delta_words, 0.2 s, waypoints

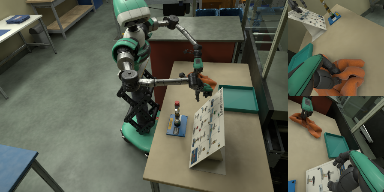R 253 852 904, 0 100 1, 81 0 59, 44, tips 15 17 124, 24 77 125, 6 77 125, -10 40 66, -21 40 59. L 316 1031 1382, 1 100 0, 14 0 99, 0, tips 14 -38 126, 25 -48 125, 8 -51 127, -10 -40 61, -21 -40 55. Base. Camera 1922, -8 66 75, 99 12 0

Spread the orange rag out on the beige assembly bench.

R right 0t500500500i501499500m500500500r500500499l500500500 L up 14 near 3 ccw 1 open 1t502476491i496509496m497512493r500500498l500500499 B500500500
